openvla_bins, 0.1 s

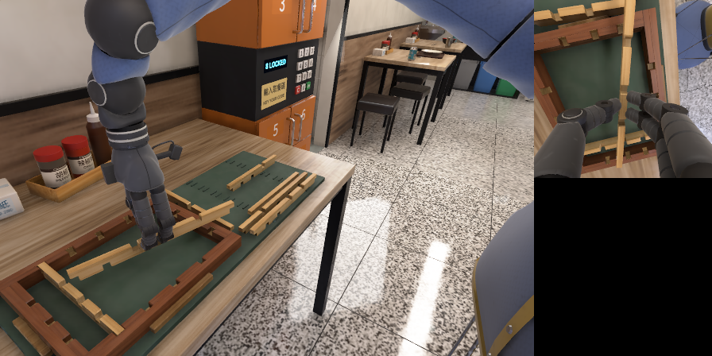R -215 102 581, 2 89 46, 65 34 -68, 6, tips 0 -14 176, 15 14 178, -15 14 177. Base. Camera 489, 4 -86 -50

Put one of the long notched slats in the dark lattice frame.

128 133 119 129 118 122 0 128 128 128 128 128 128 128 128 128 128 128 128
